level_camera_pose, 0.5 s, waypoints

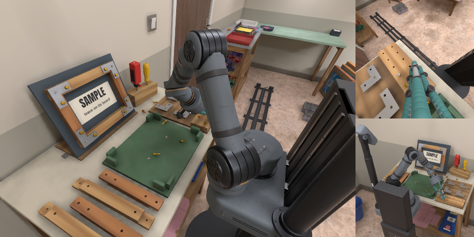R 196 533 725, 62 67 41, 76 -37 -54, 11. Base. Camera 582, 4 62 79, 100 -7 0
R549633431562567541576463446011 B500500500

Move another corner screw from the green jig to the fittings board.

R547634430562567541576463446009
